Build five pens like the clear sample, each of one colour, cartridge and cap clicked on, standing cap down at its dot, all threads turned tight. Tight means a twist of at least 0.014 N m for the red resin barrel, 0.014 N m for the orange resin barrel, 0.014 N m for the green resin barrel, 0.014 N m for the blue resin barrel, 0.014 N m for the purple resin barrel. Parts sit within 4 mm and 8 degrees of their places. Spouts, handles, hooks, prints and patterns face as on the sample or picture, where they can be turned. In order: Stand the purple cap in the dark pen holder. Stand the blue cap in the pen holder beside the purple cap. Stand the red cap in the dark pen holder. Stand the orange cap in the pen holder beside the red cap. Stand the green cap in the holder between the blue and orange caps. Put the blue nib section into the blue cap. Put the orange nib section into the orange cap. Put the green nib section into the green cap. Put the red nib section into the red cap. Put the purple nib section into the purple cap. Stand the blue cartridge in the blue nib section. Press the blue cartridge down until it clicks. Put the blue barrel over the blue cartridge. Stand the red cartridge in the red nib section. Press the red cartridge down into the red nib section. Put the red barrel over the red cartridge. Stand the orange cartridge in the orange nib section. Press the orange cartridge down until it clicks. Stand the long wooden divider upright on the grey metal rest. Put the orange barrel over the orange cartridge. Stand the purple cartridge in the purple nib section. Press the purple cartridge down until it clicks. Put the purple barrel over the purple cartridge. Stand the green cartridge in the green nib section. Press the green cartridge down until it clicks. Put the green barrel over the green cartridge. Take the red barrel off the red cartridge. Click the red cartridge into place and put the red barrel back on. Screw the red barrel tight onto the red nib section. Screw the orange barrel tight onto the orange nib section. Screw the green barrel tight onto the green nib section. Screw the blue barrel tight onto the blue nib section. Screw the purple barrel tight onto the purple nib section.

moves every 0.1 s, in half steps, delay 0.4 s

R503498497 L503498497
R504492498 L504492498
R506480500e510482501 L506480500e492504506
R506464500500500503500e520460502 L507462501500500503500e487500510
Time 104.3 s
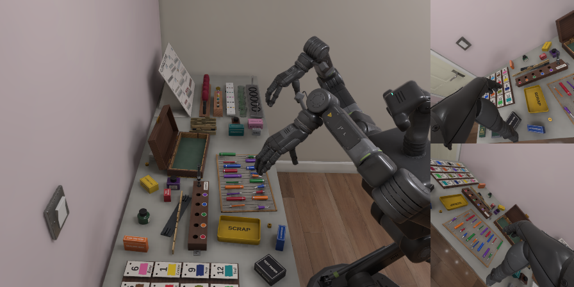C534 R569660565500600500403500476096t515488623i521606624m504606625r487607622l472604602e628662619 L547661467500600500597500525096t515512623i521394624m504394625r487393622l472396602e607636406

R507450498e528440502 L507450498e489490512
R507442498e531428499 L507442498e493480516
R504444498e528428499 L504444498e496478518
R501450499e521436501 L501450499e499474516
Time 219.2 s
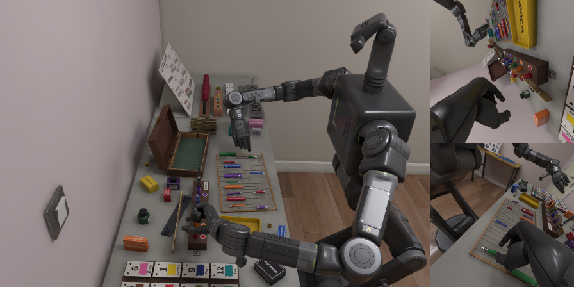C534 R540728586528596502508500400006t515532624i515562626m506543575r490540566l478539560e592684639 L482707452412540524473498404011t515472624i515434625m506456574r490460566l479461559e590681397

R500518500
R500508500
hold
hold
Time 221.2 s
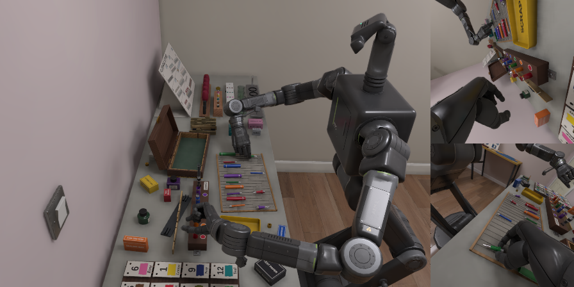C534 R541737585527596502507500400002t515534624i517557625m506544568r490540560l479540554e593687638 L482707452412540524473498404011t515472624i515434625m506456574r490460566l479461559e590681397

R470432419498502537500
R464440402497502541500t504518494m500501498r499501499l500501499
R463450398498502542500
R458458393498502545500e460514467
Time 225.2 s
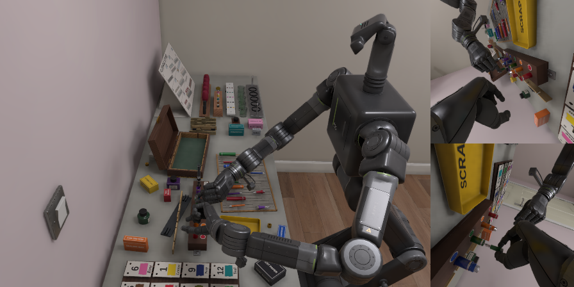C534 R489715488408538500499498400002t516534624i517557625m507545563r490543556l478542551e572708579 L482707452412540524473498404011t515472624i515434625m506456574r490460566l479461559e590681397

R501514501
hold
hold
hold
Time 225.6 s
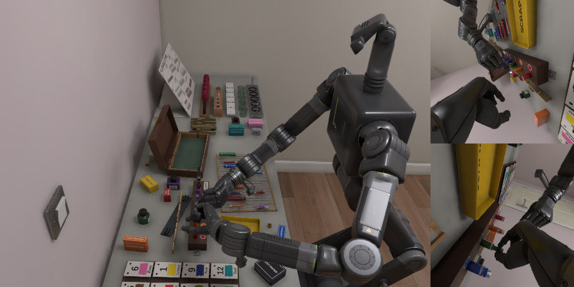C534 R489722488408538500499498400002t516534624i517557625m507545563r490543556l478542551e574710578 L482707452412540524473498404011t515472624i515434625m506456574r490460566l479461559e590681397

Rt503514496i501488496
Rt501505499i500496499
Rt500499500i500501500
Rt500499500i501501500
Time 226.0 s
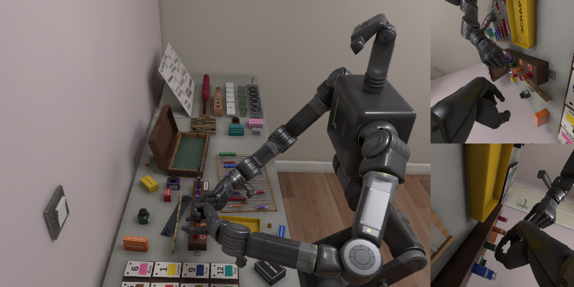C534 R489724488408538500499498400002t516534624i517557625m507545563r490543556l478542551e574710578 L482707452412540524473498404011t515472624i515434625m506456574r490460566l479461559e590681397

Rt500498500i501501500
Rt500498500i500502500
Rt500495499i499505499m500500502r500499501l500499501
Rt500496500r500499502l501498503
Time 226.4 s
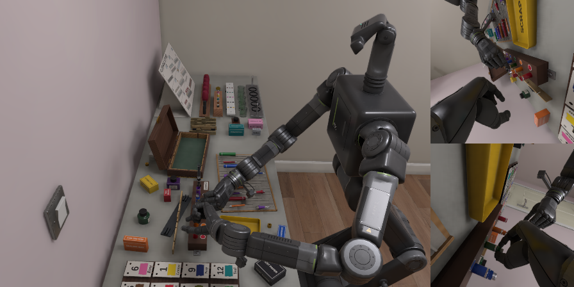C534 R489724488408538500499498400004t516533625i516559626m507545563r490543556l478542551e574710578 L482707452412540524473498404011t515472624i515434625m506456574r490460566l479461559e590681397

Rt500498500i499504500m500499507r500498506l501498505
Rt499500500m500499504r500499504
Ri499501500m500499508r500498507
R504494501r500499505l500500502
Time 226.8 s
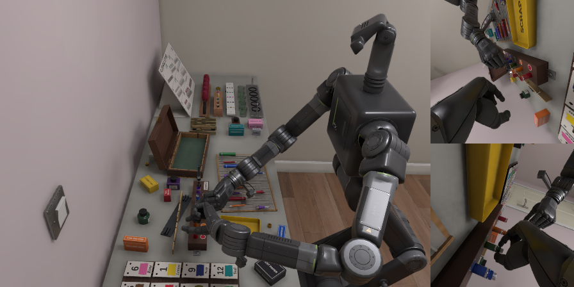C534 R489724488408538500499498400009t516529624i516562625m507545563r490543556l478541551e574710578 L482707452412540524473498404011t515472624i515434625m506456574r490460566l479461559e590681397

R506490503m500500505
R509484503l500500502
R511476503r500500501l500500502
R518464501
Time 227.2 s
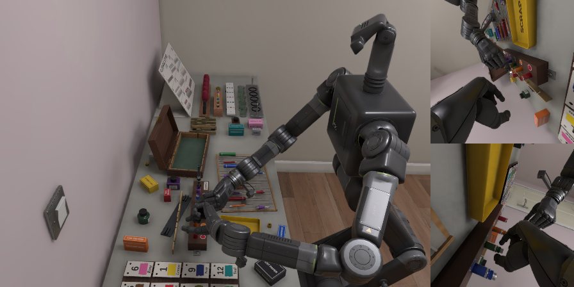C534 R489724488408538500499498400011t515529624i515565625m507543570r490540563l479539556e574710578 L482707452412540524473498404011t515472624i515434625m506456574r490460566l479461559e590681397

R521456501
R517468502
hold
hold
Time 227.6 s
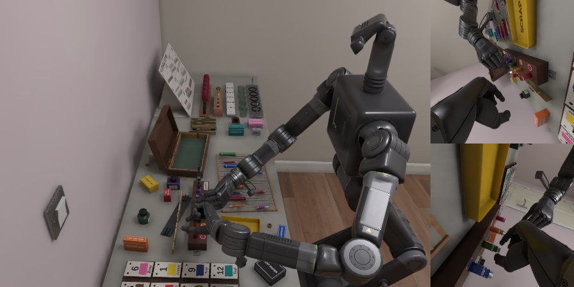C534 R490720489408538500499498400011t515529624i515566625m507543574r490540566l479539558e574710579 L482707452412540524473498404011t515472624i515434625m506456574r490460566l479461559e590681397

hold
R509482505497500494500 L512492514500502494500t500499500i500502500
R514466511494502489500 L525486526501506484500t501495499i501504499m500500499r500500499
R512444528490504476500 L543484550501510470500t500499500i500501500m500500499
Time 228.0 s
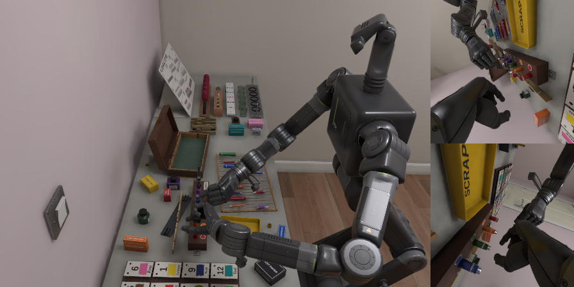C534 R493716489408538500499499400011t515529624i515566625m507543574r490540566l478539559e574709579 L482707452412540524473498404011t515472624i515434625m506456574r490460566l479461559e590681397

R507434545484506462500 L559492571498514459500t500498500i500502500
R497424558476506450500 L571500585493514452500t501493498i501507498m500500498r500500498l500500499
R491428564475508443500 L574506588492512451500t500501500i500500501m500500501r500500501l500500501e469472503
R484432565473508441500 L574510590489506454500t500495499i500504499m499500500r500500499l500500499
R486440561475508445500e464450529 L574512590486502456500t499503501i499497501m500500502r500500501l500500501
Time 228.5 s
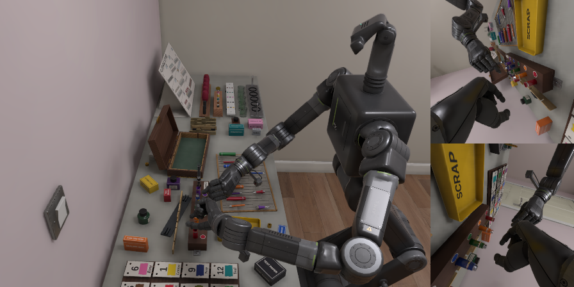C534 R495709492412548500497494400011t515529624i515566625m507543574r490540566l478539559e570706583 L487706458419551528468503405008t515469624i515436625m506456574r490460566l479461559e588676396

R488452550479506455500 L577514593485500461500t500498500i500503499m500500501
R491464536485504469500 L577516593484496465500t501493498i502508497m500500498r500500498l500500498
R496482518493502482500 L578520592482492469500t500499500i500501500m500499500r500500501l501500500
L578520592484488473500t501495499i501505499m500500498r500500499l500500499
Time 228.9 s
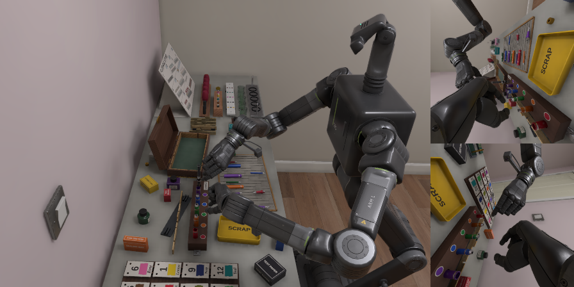C534 R493697504436577493487480403011t515529624i515566625m507543574r490540566l478539559e562696590 L502709475441576529464508407003t515466623i516439625m506456574r490460565l479461559e582672397

L577522590485484478500t501491497i501508497m500500497r500500497l500500498
L575524589487482482500t499505502i499495502m500500501r500500501l500500501
L575526589488478486500t499508502
L575528589491476489500m500500502r500500502l500500502
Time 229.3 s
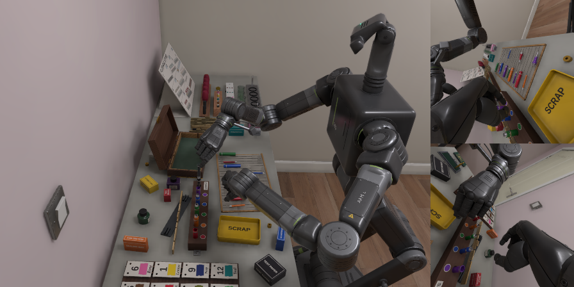C534 R492691509452587487480475405011t515529624i515566625m507543574r490540566l478539559e560692592 L518713493460590518469504405000t516463623i517443624m506456573r490460565l479461558e574672403

L577534588497474492500m500500501r500500501l500500501
L572536583500474494500i500499500
L561536567503478497500
L545532549504484498500
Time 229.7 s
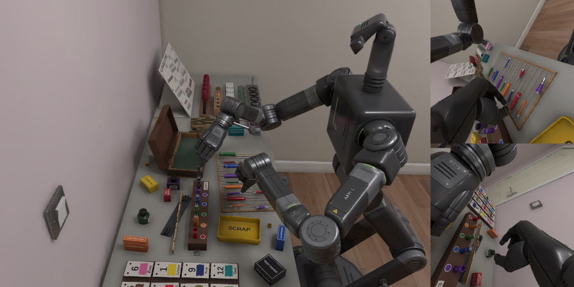C534 R492691509452587487480475405011t515529624i515566625m507543574r490540566l478539559e560692592 L532719509469595505481499402003t515466624i516440626m506456574r490460566l479461559e566678414

L523520525
hold
L500500500
hold
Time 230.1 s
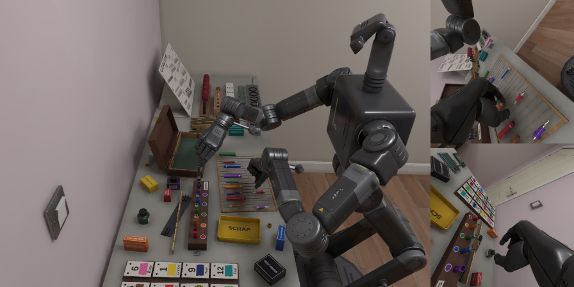C534 R492691509452587487480475405011t515529624i515566625m507543574r490540566l478539559e560692592 L545726524472596500497499400006t515468624i516438626m506456574r490460566l479461560e565689425

hold
hold
hold
R503498500
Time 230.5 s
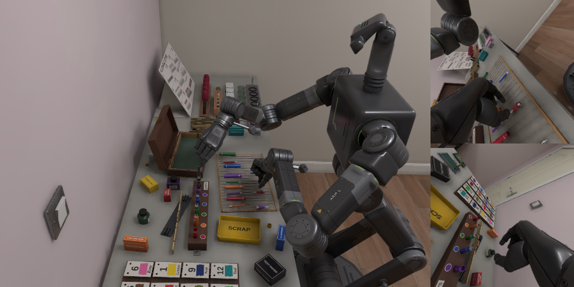C534 R492691509452587487480475405011t515529624i515566625m507543574r490540566l478539559e560692592 L547728526472596500499500400006t515469624i516438626m506456574r490460566l479461560e566691426

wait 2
L513514498
L523528497499502499500
L523538497
L513534498
L504530498500502500500
L503520500
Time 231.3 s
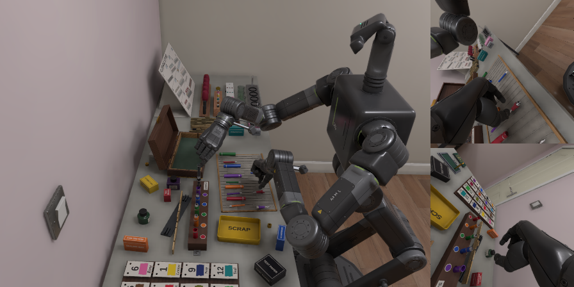C534 R492691509452587487480475405011t515529624i515566625m507543574r490540566l478539559e560692592 L549731526473596500498500400006t515469624i516438626m506456574r490460566l479461560e567692425

hold
hold
L501500501
hold
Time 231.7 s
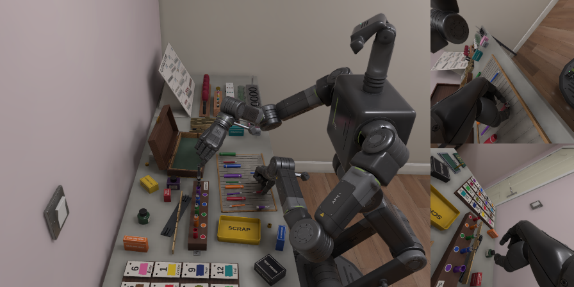C534 R492691509452587487480475405011t515529624i515566625m507543574r490540566l478539559e560692592 L550737525473596500497500400006t515469624i516438626m506456574r490460566l479461560e569694424

hold
hold
Lt500496500i500505500
hold
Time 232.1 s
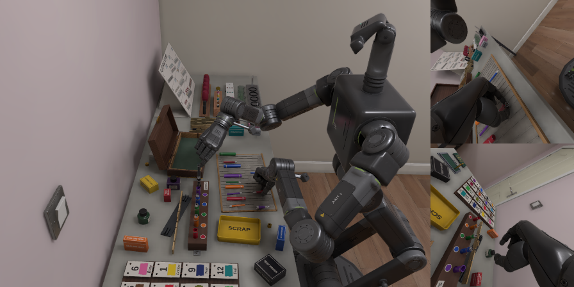C534 R492691509452587487480475405011t515529624i515566625m507543574r490540566l478539559e560692592 L550737526473596501497500400006t515469624i516439625m506456574r490460566l479461560e570694425

Lt500496500i501506500
Li501505498
Lt501491497i502511496m500500498r500499498l500500498
Lt502484494i503516493m500500497r500500497l501500497
Lt502482494i503516494
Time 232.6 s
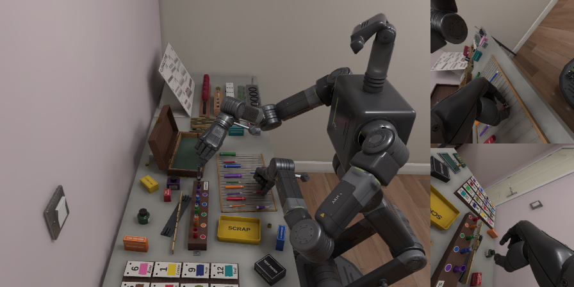C534 R492691509452587487480475405011t515529624i515566625m507543574r490540566l478539559e560692592 L550737526473596501497500400003t515467625i515440626m506456574r490460566l479461560e570694425

Li503517494m500500497r500500497l501499497
Lm500500497r500500497
Lm500500497l501500498
Lt502483494m500500497r500500497l500500498
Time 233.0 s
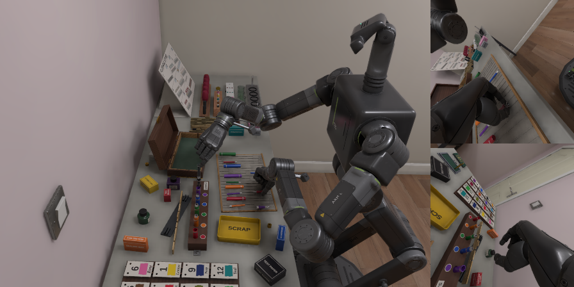C534 R492691509452587487480475405011t515529624i515566625m507543574r490540566l478539559e560692592 L550737526473596501497500400001t515466624i516442625m506456572r490460564l479461557e570694425

L501498499
L500480497m500500497r500500497l500500498
L497456494501496499500
L487422488506492494500t502488496i501511496m500500497r500499498l500499498
L475402474511486488500t502493498i500507498m500500497
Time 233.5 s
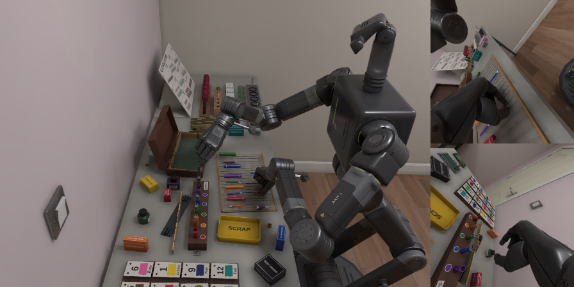C534 R492691509452587487480475405011t515529624i515566625m507543574r490540566l478539559e560692592 L550737526473596501497500400001t515466624i517443626m506456568r490460560l479460554e570694425

L461398457518480481500t502492497i500508497m500499498e496442446
L452406443524474475500r499499499l500499499
L441414432528466471500t501489497i501510496
L436424425530464468500t501487496i502511496r499499499
